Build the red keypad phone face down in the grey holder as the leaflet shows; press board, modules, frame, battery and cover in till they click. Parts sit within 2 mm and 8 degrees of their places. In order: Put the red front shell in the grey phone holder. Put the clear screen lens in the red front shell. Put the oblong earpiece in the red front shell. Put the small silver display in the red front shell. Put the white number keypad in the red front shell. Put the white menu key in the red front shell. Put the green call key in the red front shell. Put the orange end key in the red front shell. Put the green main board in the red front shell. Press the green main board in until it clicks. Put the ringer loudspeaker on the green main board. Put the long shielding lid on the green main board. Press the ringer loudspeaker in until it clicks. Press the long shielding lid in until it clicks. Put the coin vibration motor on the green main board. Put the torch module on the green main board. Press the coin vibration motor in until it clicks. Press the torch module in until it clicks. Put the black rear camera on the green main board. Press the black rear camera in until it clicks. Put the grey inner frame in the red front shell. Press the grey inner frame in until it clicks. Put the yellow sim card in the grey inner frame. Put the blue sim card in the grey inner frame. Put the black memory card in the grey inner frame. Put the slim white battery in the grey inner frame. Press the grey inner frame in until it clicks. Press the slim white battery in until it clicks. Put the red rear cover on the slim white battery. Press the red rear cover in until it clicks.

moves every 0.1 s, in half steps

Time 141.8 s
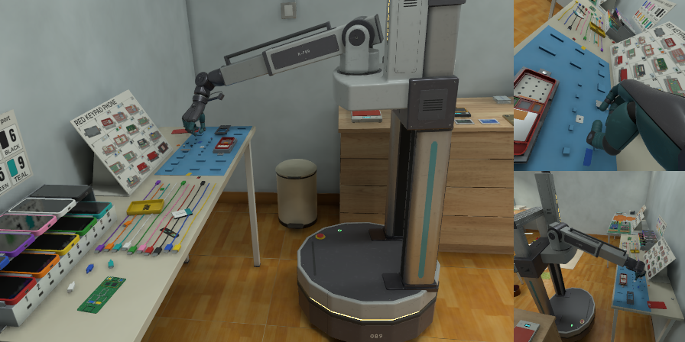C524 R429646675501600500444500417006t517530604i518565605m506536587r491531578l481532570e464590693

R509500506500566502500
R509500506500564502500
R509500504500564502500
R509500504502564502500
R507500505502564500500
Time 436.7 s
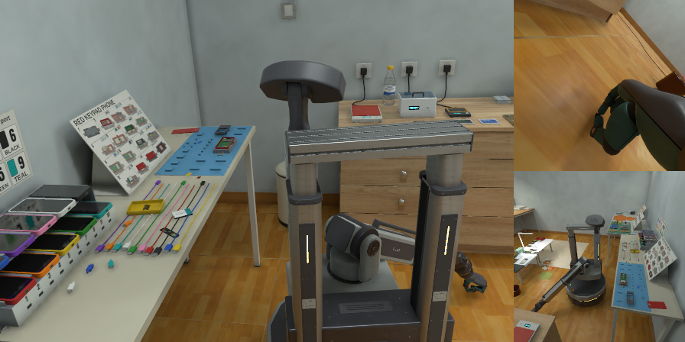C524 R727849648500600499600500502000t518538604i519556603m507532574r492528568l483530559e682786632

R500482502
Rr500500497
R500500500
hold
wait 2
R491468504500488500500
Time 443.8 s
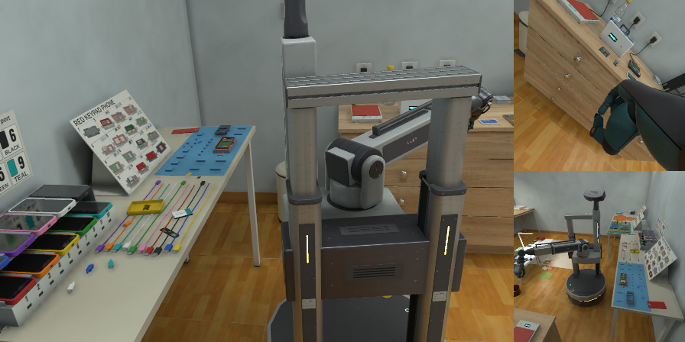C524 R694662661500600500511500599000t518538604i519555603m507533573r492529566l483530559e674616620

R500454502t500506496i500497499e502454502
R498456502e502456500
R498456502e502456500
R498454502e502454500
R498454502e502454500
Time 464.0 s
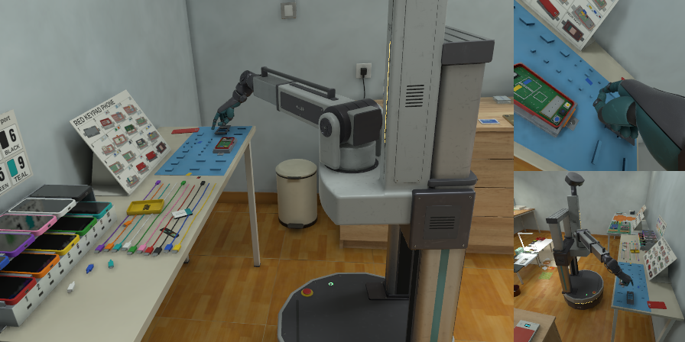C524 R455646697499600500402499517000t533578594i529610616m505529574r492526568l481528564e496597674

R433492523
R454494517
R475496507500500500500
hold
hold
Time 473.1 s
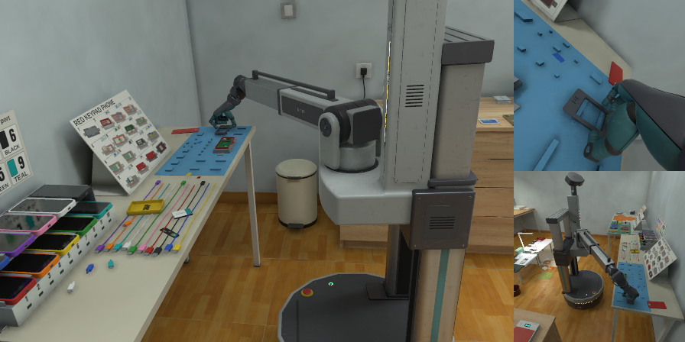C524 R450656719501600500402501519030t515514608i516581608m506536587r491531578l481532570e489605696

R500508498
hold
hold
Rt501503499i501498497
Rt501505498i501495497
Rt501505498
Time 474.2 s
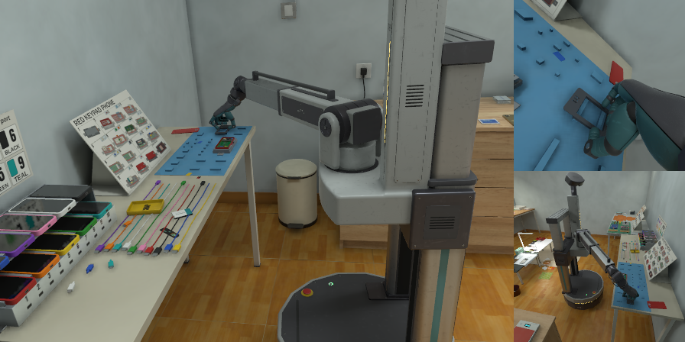C524 R450657720501600500402501519023t516519606i516577605m507536586r491531578l482532569e489605696

Rm500498496
R498498498i501494498m500498496r500499496l502499496
Rm500498496r500499496l502500496
R498496498m500498496r500499496l501500496
R498492498m500499496r500499496l501499496
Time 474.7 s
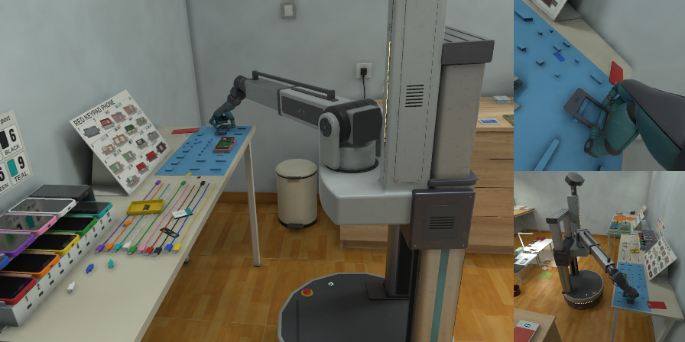C524 R450656719501600500402501519021t516519606i516577605m507533580r491530572l483531562e489605696

R500486498m500499496r500499496l500499496
R500482498m500499496r500499496l500500496
R498478500m500499496r500499496
R498480500m500499496r500500496
R498488498r500500496l501500499
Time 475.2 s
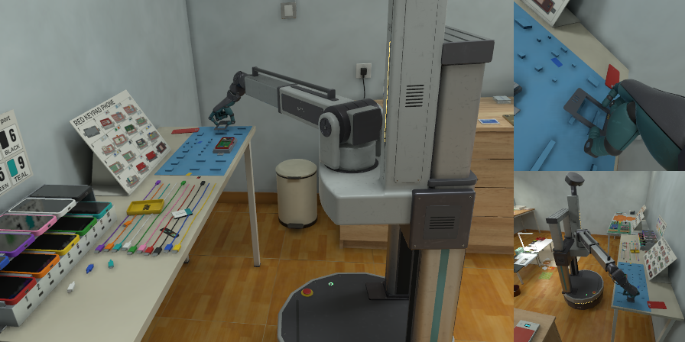C524 R450651719501600500402501519020t516519606i516577605m507531574r492529567l483531558e489601696

Rm500500497r500500496
hold
hold
R501482485m500501498
R504466467
R506472438
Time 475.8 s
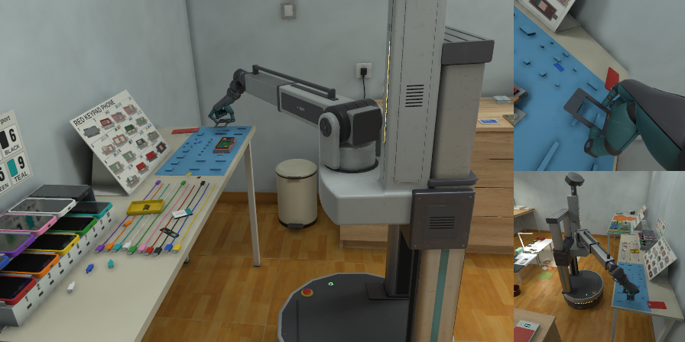C524 R451647716501600500402501519020t516519606i516577605m507532570r492528565l484531556e490598692

R510486413498500500500
R510494402
R510496400498500502500
R510496400
R510494404496498501500
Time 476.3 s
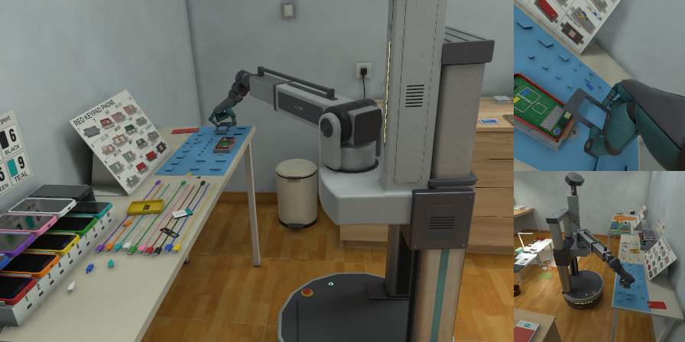C524 R454645690500600500402500519020t516520606i516577605m507532570r492528565l484531556e495596667

R511494406496498501500
R509496411
R507496429498500500500
R503498453
R502500477498500500500
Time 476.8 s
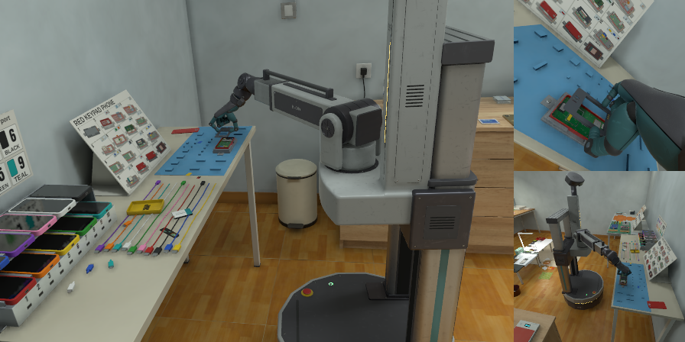C524 R457644670499600499402499518020t516520606i516577605m507532570r492528565l484531556e499595648

hold
hold
hold
R498522498499500494500
R498542498500500490500
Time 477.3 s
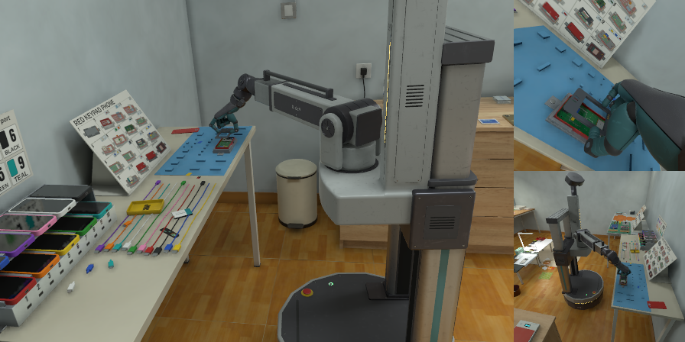C524 R457646669500600498402501518020t516520606i516577605m507532570r492528565l484531556e498597648

R498540500500498492500
R498526500
R496514499500500498500
R496508499
R496504499
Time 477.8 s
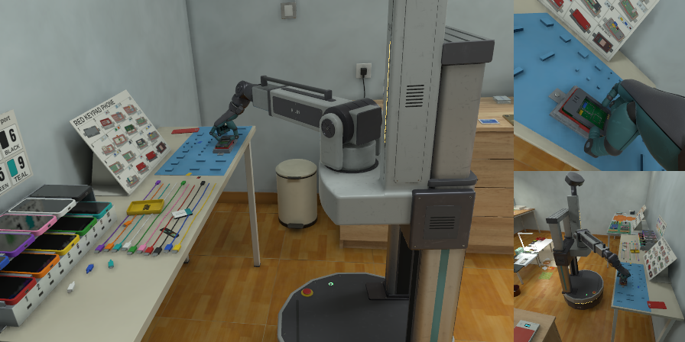C524 R457653669505600498402505518020t516520606i516577605m507532570r492528565l484531556e497601648

R497500496
R497500496
R498500498501500504500
R498502500500500508500
R500502502498500509500
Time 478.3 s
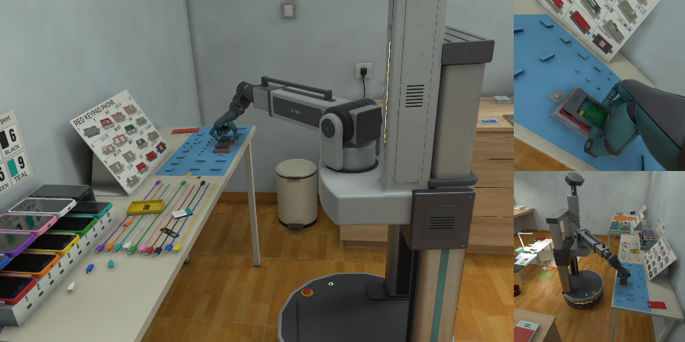C524 R457653668501600498402502518020t516520606i516577605m507532570r492528565l484531556e498602648

R500502500497500507500
Rt500504499i501495499
Rt500501500i500498500r500500499
Rt500499500i500501500r500500501l501500500
Rr499500500l499500500
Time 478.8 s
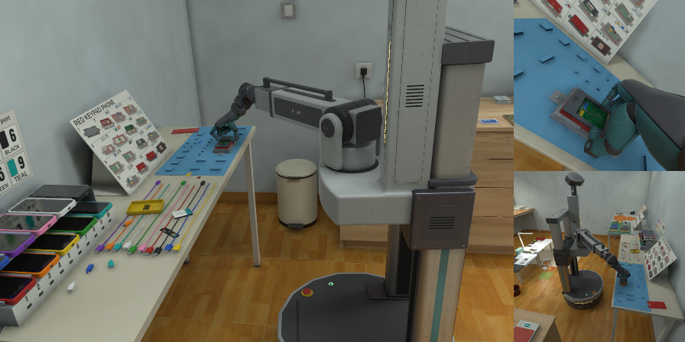C524 R457653668498600496402499518021t516519606i516577605m507532570r492528565l484531556e499603648

Ri500502500r500500499l499500500
Rt500498501m500501506r500500503l499500504
Rm500501511r500500505l500500505
Rm500502511r500502509l500501510
R498500500m500503510l500500505
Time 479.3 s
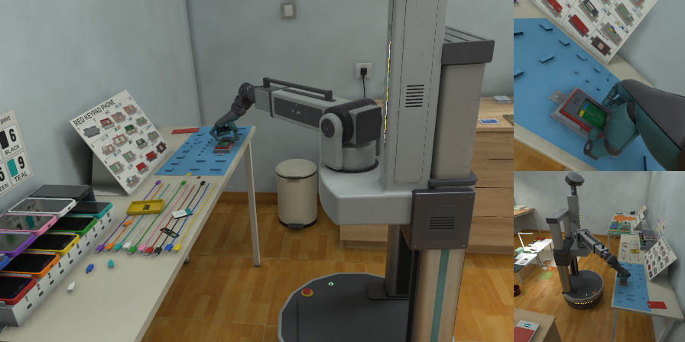C524 R457653668498600496402499518024t516517607i516579605m507533579r492528571l483531562e499603648

Rm500503507r500501504l500500506
Rr499502504l500501506
R498496502t500502499i500499500m500501503l500502506
R500484510502500498500t500505498i500495500
R504472520504500497500l500501502
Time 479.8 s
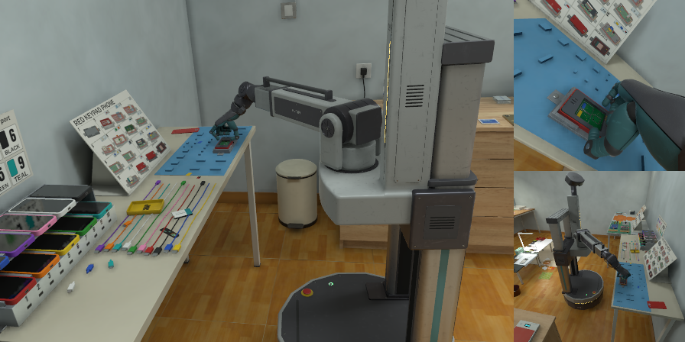C524 R457651670499600497402500518023t516519606i516578605m507536587r491532578l482532570e499602649

R505474528506500499500t500501500i500499500
R506484529t500503499i500496499m500499498r500499497l500500499
R501494518502500498500t500500499i500498500m499500500r500500499l500500501
Rt500501499i500498499l500500501
R498500498t501503499i501496499m500499498r500499498l501500499
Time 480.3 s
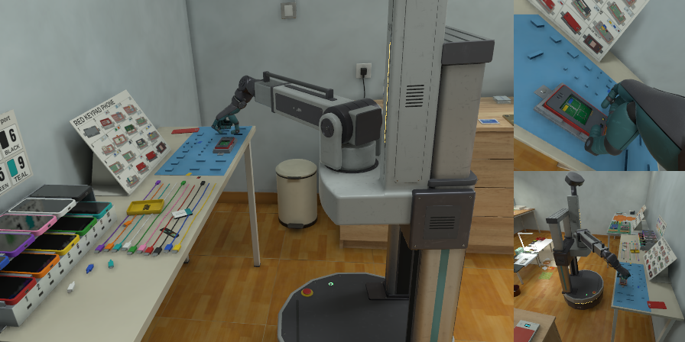C524 R458648675500600499402500518018t516522605i517573605m506536586r491532578l482532570e499598653

Rt501500500i500501500m500500501r500499500l500501501
R497502496i500501501
R494514479502500500500t500499500
R491524465
R492524469l501500501
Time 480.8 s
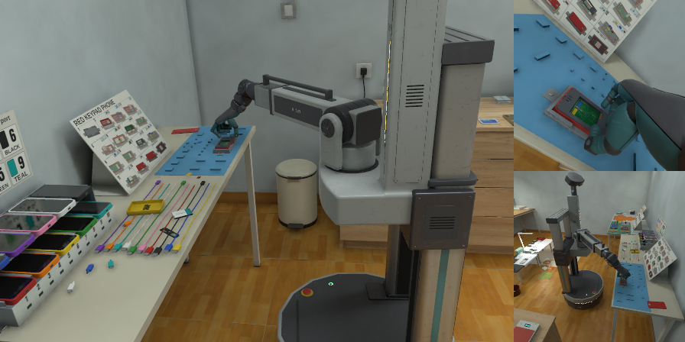C524 R457651670500600500402500518017t517522604i517574606m506536587r491531579l481533570e499600649

R495522483
R497520493
R498516498r500500499
R498516500500500500500
R498520500
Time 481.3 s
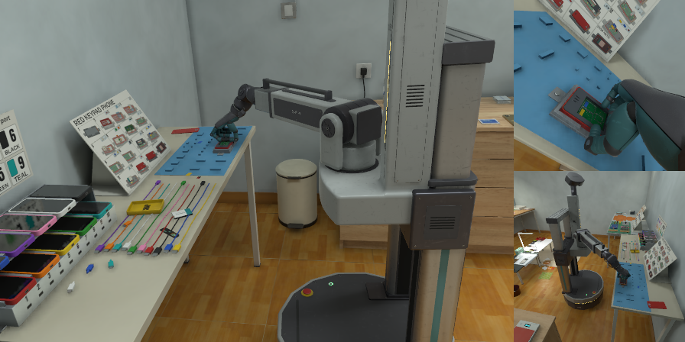C524 R457654669499600500402499518017t517522604i517573604m506536587r491531579l482532571e498604647

R498520498
R498522500
R498522500
hold
Rt500499501i499500503
R498516500
R498506500
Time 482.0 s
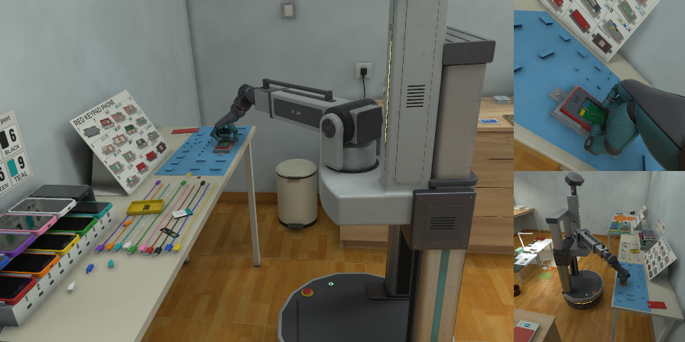C524 R456654669500600500402500518017t517522604i517572604m506536587r491531579l482532571e498604647

R500496502i499501503
R501484508
R503474516i499502502
R505470526i500500499
R506474531
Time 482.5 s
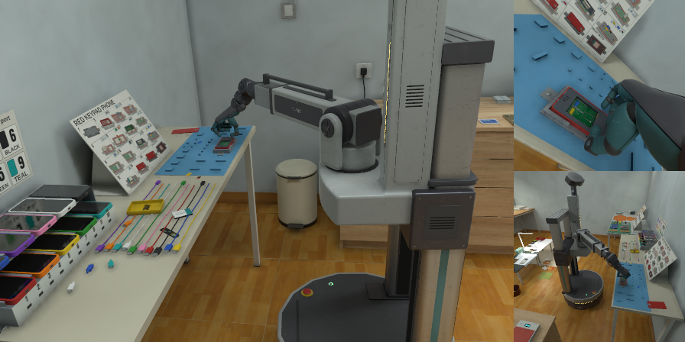C524 R458649673500600500402500518018t517522605i517574607m506536587r491531579l482532571e499600650

R502486522
Ri500500499
R498500500
hold
R498498498
R498486498
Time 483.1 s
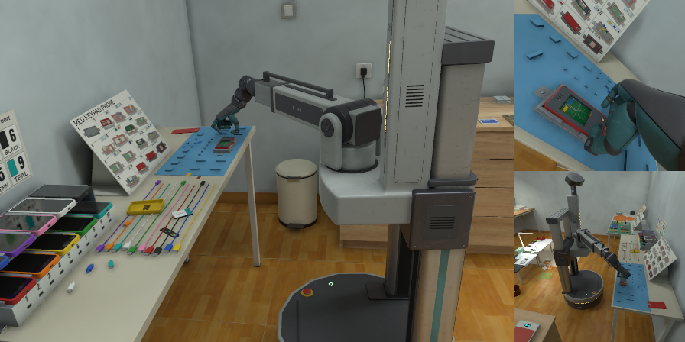C524 R458647675500600500402500518018t517522605i517574606m506536587r491531579l482532571e499598652

R498476498
R498482500
R498494500
hold
hold
B497500500
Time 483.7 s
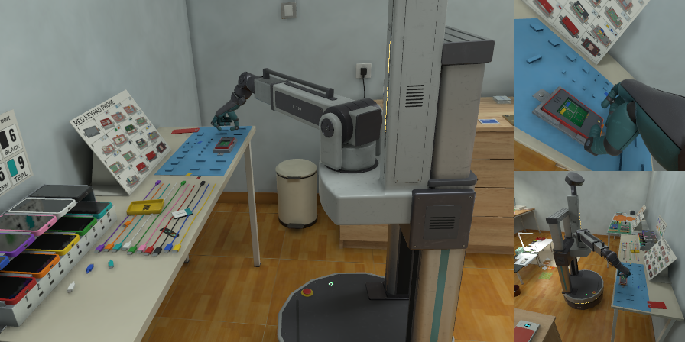C524 R458644675500600500402500518018t517522605i517574606m506536587r491531579l482532571e499595653

B487502500
B474504500
B462506500
B452507500
B445508500
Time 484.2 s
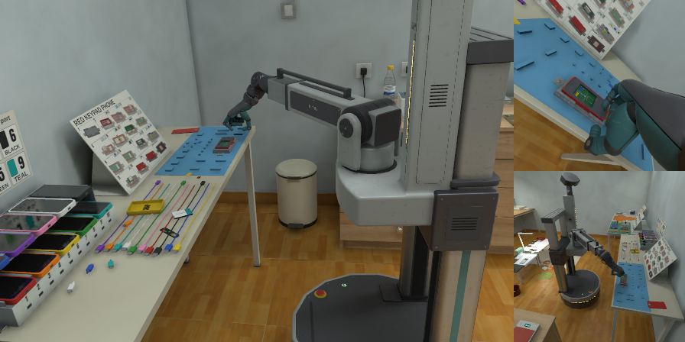C524 R473644671500600500402500518018t517522605i517574606m506536587r491531579l482532571e515595649

B441509499
B441509499
B444509500
B450508500
B459506499
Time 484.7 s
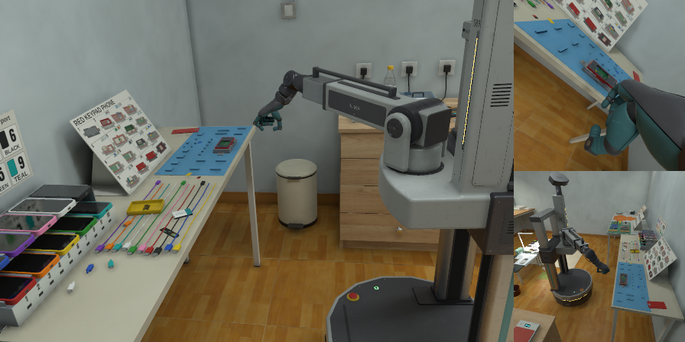C524 R504644664500600500402500518018t517522605i517574606m506536587r491531579l482532571e545595642

B471504499
B485503500
hold
hold
hold
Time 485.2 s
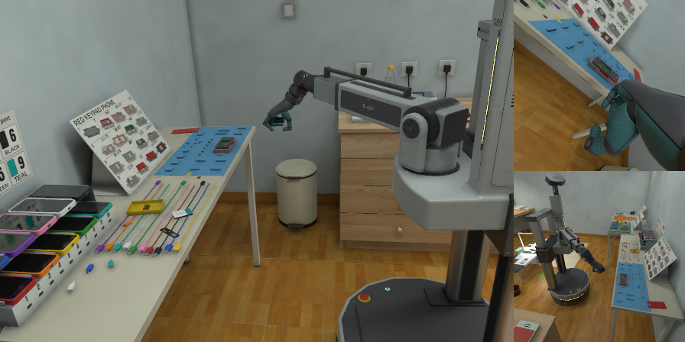C524 R512644663500600500402500518018t517522605i517574605m506536587r491531579l482532571e553595640

hold
hold
hold
R495500497
R474500481
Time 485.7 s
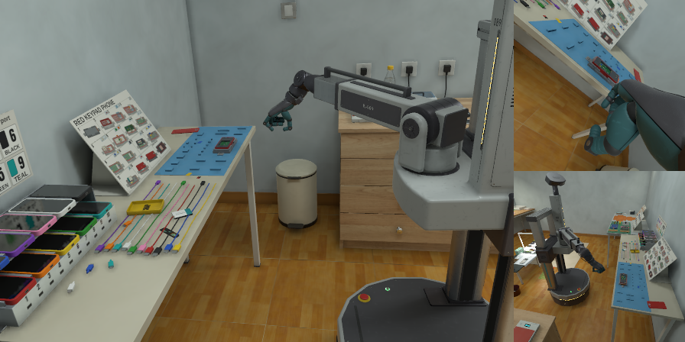C524 R511644662500600500402500518018t517522605i517574605m506536587r491531579l482532571e553595640

R450500463
R431500448
R421500440500500502500
R419500438
R419500436
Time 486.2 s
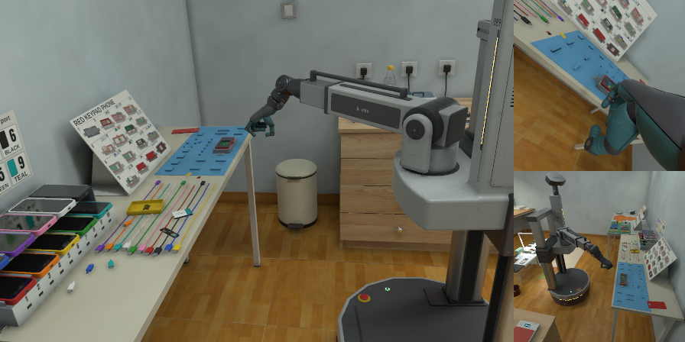C524 R492644647500600501402500518018t517522605i517574605m506536587r491531579l482532571e538595628

R419502436500500502500
R417500437
R419500438499498504500
R419500438
R419502438500500502500
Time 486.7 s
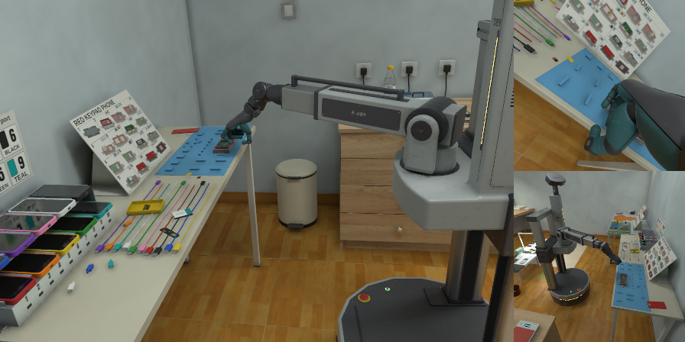C524 R469644629498600500402498518018t517522605i517574605m506536587r491531579l482532571e520596614

R417500437
R419500438500500502500
R419502438
R421504440
R428506444499500504500
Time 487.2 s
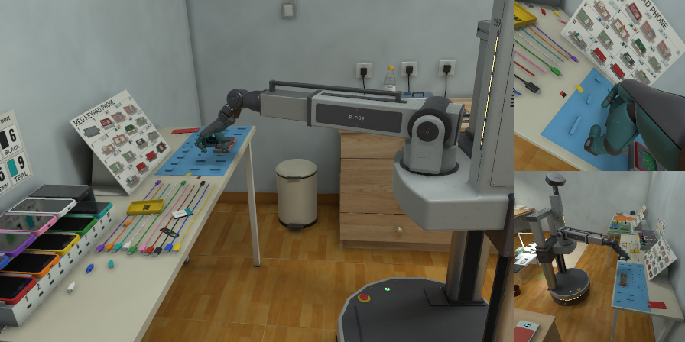C524 R448644612498600501402498518018t517522605i517574605m506536587r491531579l482532571e500596601

R454522464
R483534485
R496524499
R500508500500498500500
hold
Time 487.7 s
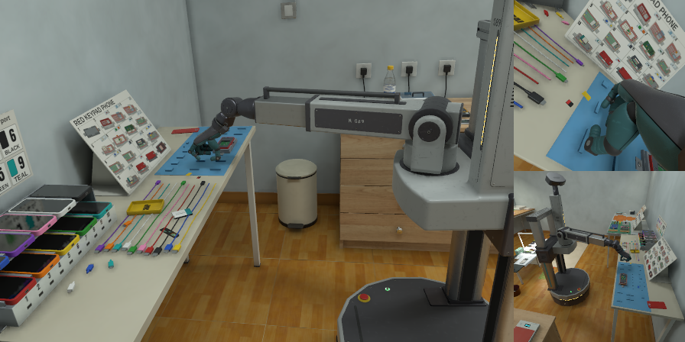C524 R444649609497600501402497517018t517522605i517574605m506536587r491531579l482532571e495601597

R500500500500500500500
hold
Rt513507503i500505502m500503506r500501501
Rt537524501i499527507m498525528r499506514l499501505
Rt548544491i503549500m497573534r494546538l492519525
Rt538558476i506554488m498598512r492585530l481554530
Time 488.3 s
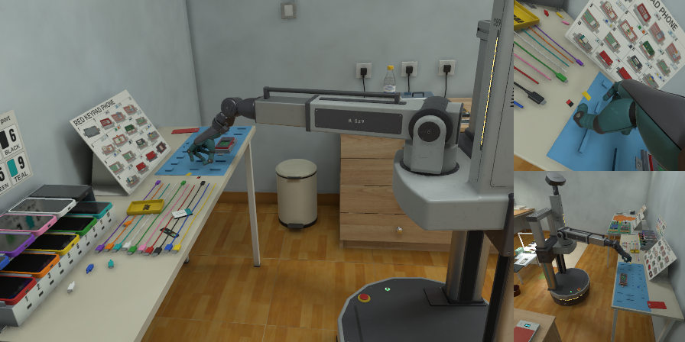C524 R444649609497600501402497518029t560550605i517609611m503579622r488552607l479541586e496601597

Rt510559468i508536486m500588484r493595503l480575512
Rt495542473i508519487l483565491
Rt488523484i505506495m501511492l491535484
Rt491507497i503500500m501493506r500509493l497512491
Rt492494510i502491508m500453523r501484511l500497502
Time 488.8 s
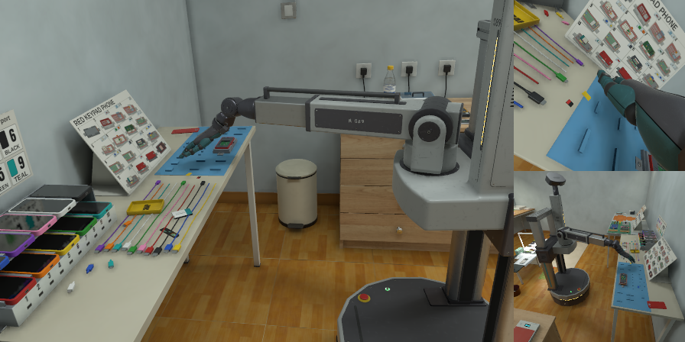C524 R444649609497600501402497518021t559602574i526635597m504639608r483635599l458614587e496601597

Rt488485518i502480516m501408505r504432517l506468515
Rt480479518i502477516m501399469r508399486l517431504
Rt480484511m501430456r508412458l522424477
Rt484493503m500472465r505454455l511446467
Rt493497501i500497502m500494487l508478471
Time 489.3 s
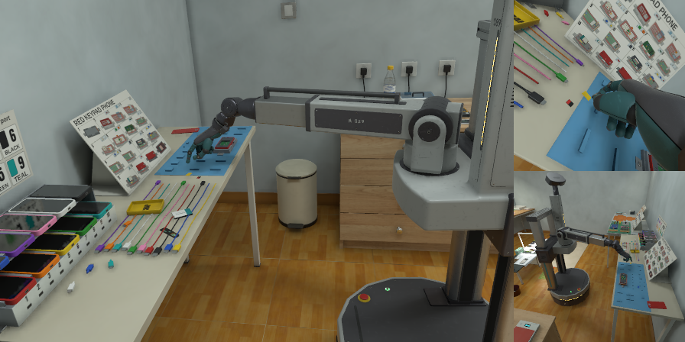C524 R444649609497600501402497518000t534581594i529611615m505530582r491527575l478531574e496601597

Rt498498500m500498491r500498491l506496488
R500504498t500497501r500499497l502499497
R500520488r500499497l502500497
R499536476r500500497
R498534478t499499500r500500498
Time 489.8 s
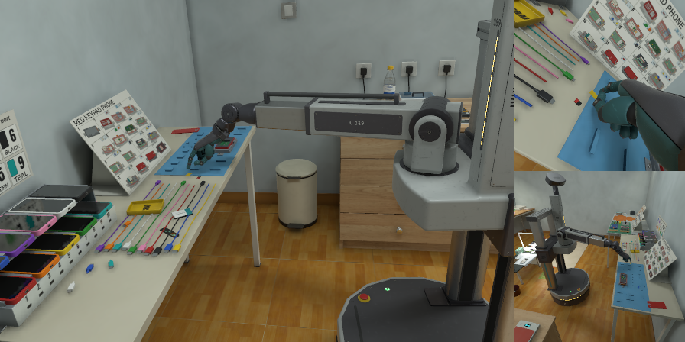C524 R444655605497600501402497518000t533579595i529610616m505529574r492526569l481528565e496604594

R499524486l501500499
R501518494
R502512498500502500500
R507506497500512500500
R515502495500522500500
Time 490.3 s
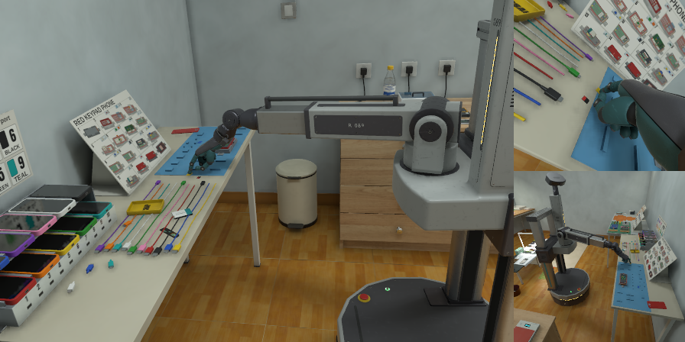C524 R445658604497600501403497524000t532578594i529611616m505529574r492526569l481528565e497608591

R523500492500530500500
R526500489500534500500
R529502490500536500500
R530502488500536500500
R529502480500536500500
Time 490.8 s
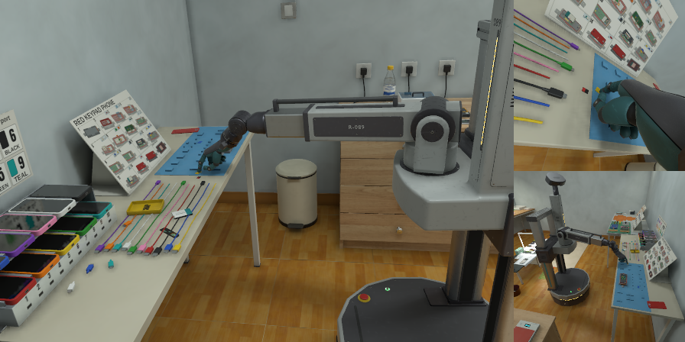C524 R453658601496600501416496554000t532578594i529611616m505529574r492526569l481528565e503608581

R528502474500536498500
R525500469500536498500
R525500469502536498500
R523502469502536498500
R520502468500536498500
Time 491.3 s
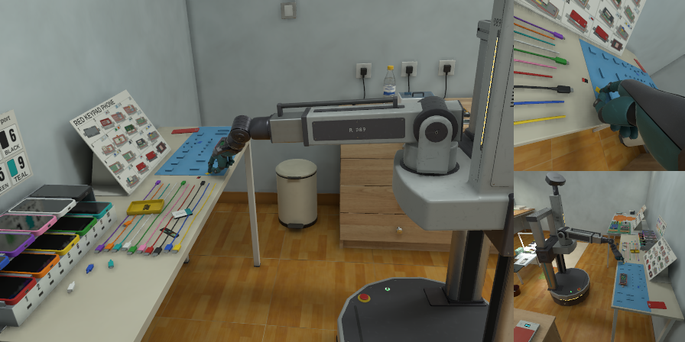C524 R460658593498600503439496580000t532578594i529611615m505529574r492526569l481528565e505608567

R521502470500536500500
R519500474500536500500
R516500487500534498500
R510502500500534498500
R507502513500536498500
